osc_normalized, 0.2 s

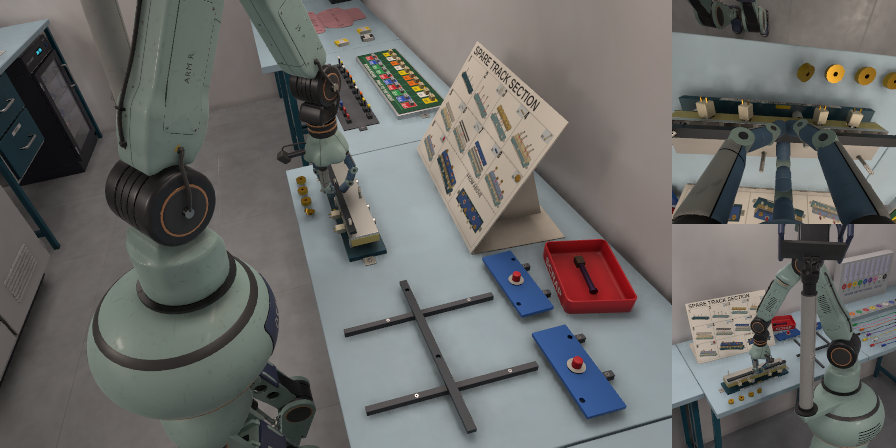R 266 234 76, 0 4 -100, 41 91 3, 6, tips 0 -4 146, 4 5 148, -20 11 145. Base. Camera 179 -620 677, 7 77 -63, 97 -20 -13

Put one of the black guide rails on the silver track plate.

[0.000, 0.000, -0.011, 0.000, 0.000, 0.000, 0.90, 0.000, 0.000, 0.000, 0.000, 0.000, 0.000, 0.000, 0.000, 0.000, 0.000, 0.000, 0.000]
